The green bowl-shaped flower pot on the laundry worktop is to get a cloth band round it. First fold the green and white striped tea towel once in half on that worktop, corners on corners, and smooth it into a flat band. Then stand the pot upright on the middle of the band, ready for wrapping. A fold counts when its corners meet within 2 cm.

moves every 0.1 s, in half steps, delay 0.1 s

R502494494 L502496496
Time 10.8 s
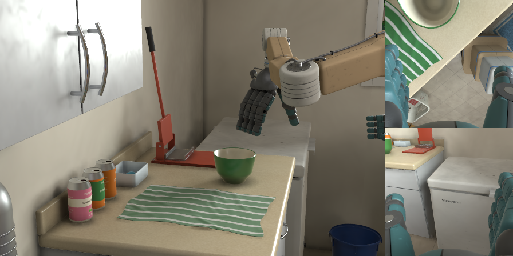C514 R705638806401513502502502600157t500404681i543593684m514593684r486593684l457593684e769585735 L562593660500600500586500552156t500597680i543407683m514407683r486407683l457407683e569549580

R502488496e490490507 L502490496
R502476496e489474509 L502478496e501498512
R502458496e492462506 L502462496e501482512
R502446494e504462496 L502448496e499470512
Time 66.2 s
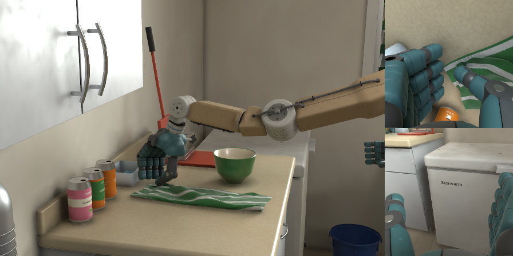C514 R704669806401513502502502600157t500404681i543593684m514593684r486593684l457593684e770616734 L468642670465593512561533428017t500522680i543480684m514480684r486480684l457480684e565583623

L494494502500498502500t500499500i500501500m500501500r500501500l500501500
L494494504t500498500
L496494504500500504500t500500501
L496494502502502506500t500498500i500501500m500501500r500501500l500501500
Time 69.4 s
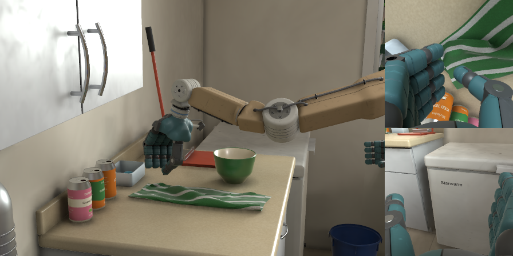C514 R704668806401513502502502600157t500404681i543593684m514593684r486593684l457593684e769616734 L474629661471595510554525420018t500523680i543479684m514479684r486479684l457479684e563580610

L488514533
L492510527
hold
hold
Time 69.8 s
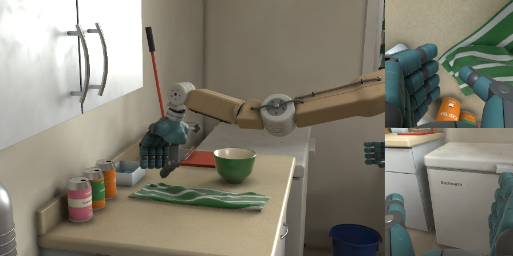C514 R704669806401513502502502600157t500404681i543593684m514593684r486593684l457593684e769616734 L471632667471595510554525420035t500531680i543471684m514471684r486471684l457471684e563579620

hold
hold
hold
L504496502
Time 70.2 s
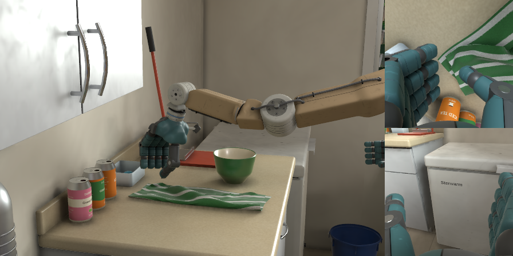C514 R704669806401513502502502600157t500404681i543593684m514593684r486593684l457593684e770616734 L471632667471595510554525420035t500532680i543471684m514471684r486471684l457471684e563579620

L504496502
hold
L506494500
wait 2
L514498495490528501500t500503500i500498500m500498500r500498500l500498500
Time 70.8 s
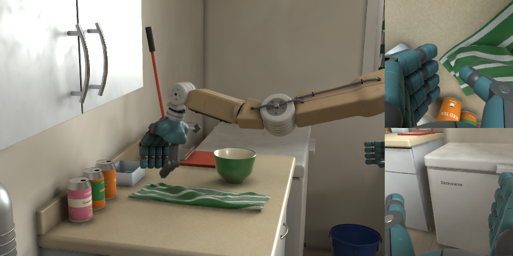C514 R704669806401513502502502600157t500404681i543593684m514593684r486593684l457593684e770616734 L471632667471595510554525420035t500532680i543471684m514471684r486471684l457471684e564579621

L522498493482558499500t500508500i500492500m500492500r500492500l500492500
L524498492478570497500t500513500i500487500m500487500r500487500l500487500
L522498493480570497500t500517500i500483500m500483500r500483500l500483500
L524500494482570497500t500519500i500482500m500482500r500482500l500482500
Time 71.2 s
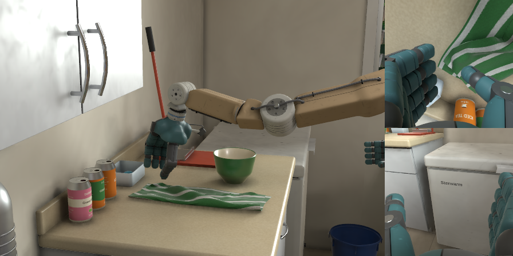C514 R704669806401513502502502600157t500404681i543593684m514593684r486593684l457593684e770616734 L474632667475596509523515404048t500538680i543464684m514464684r486464684l457464684e563579621

L524500492482570497500t500521500i500482500m500482500r500482500l500482500
L523498490482570495500t500521500i500482500m500482500r500482500l500482500
L524498492484568495500t500521500i500482500m500482500r500482500l500482500
L526498492484570495500t500521500i500482500m500482500r500482500l500482500
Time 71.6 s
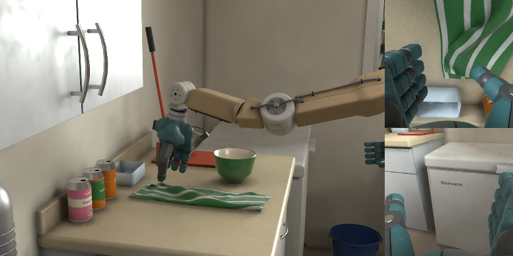C514 R704669806401513502502502600157t500404681i543593684m514593684r486593684l457593684e770616734 L478633665482598507471501404090t500558681i543442684m514442684r486442684l457442684e563578622

L526498492486570495500t500518499i500485499m500485499r500485499l500485499
L524498492488570495500t500513499i500489499m500489499r500489499l500489499
L524498492490570495500
L526498492490570493500
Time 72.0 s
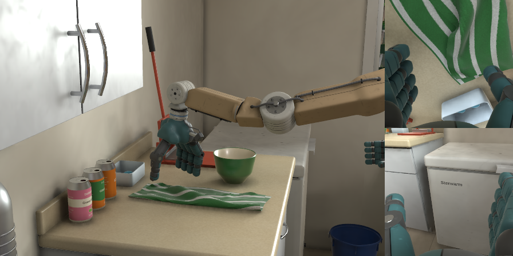C514 R704669806401513502502502600157t500404681i543593684m514593684r486593684l457593684e770616734 L482634664488599504426494433129t500578681i543423684m514423684r486423684l457423684e563577623

L526498492492572493500i500499500m500499500r500499500l500499500
L526498494494572492500
L524498492494572492500t500501500
L526496492495572492500
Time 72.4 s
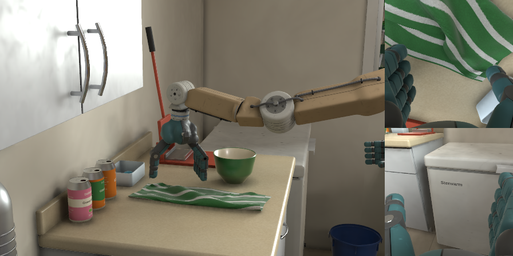C514 R704669806401513502502502600157t500404681i543593684m514593684r486593684l457593684e770616734 L486635663496600502402496482135t500581680i543421683m514421683r486421683l457421683e563577624

L524496492497566492500
L518496493498540496500
L510496497500512498500
hold
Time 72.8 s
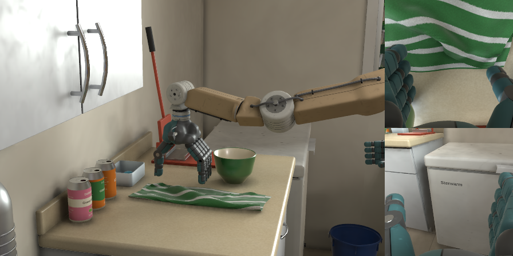C514 R704669806401513502502502600157t500404681i543593684m514593684r486593684l457593684e770616734 L490635662501600500404501527136t500582680i543421683m514421683r486421683l457421683e563577624

hold
hold
hold
L506494496
hold
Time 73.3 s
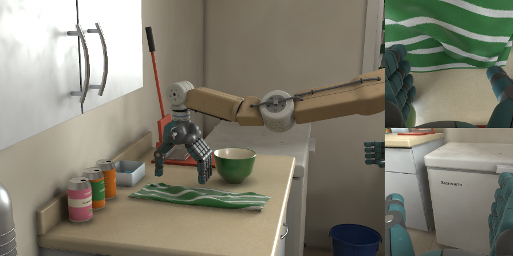C514 R704669806401513502502502600157t500404681i543593684m514593684r486593684l457593684e770616734 L490635662502600500404502527136t500582680i543421683m514421683r486421683l457421683e563577624

hold
hold
L508510497500500502500
L508524497
L506530496
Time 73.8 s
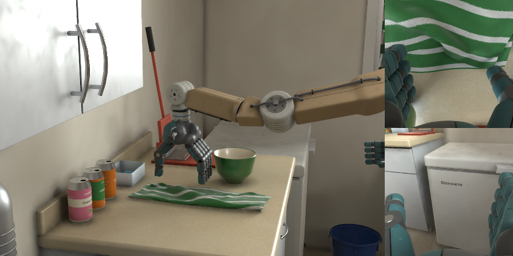C514 R704669806401513502502502600157t500404681i543593684m514593684r486593684l457593684e770616734 L490636662501600500404501527136t500582680i543421683m514421683r486421683l457421683e564578624

L504524498
L506520498
L506512500500500502500
L506504498
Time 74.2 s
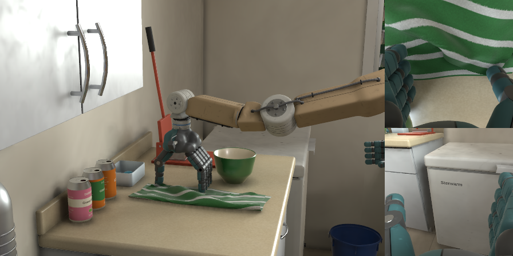C514 R704669806401513502502502600157t500404681i543593684m514593684r486593684l457593684e770616734 L490642662501600500404501527136t500582680i543421683m514421683r486421683l457421683e564580624

hold
hold
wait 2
L506498500
L506500498
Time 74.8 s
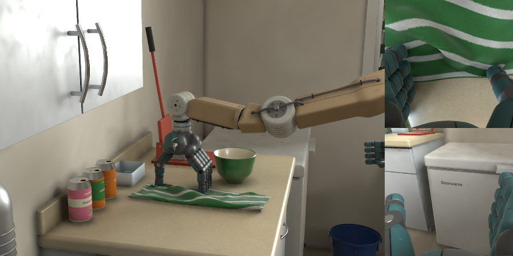C514 R704669806401513502502502600157t500404681i543593684m514593684r486593684l457593684e770616734 L490644662500600500404500527136t500582680i543421683m514421683r486421683l457421683e565581624

L506502498
L506502498
L506502498
L506502498
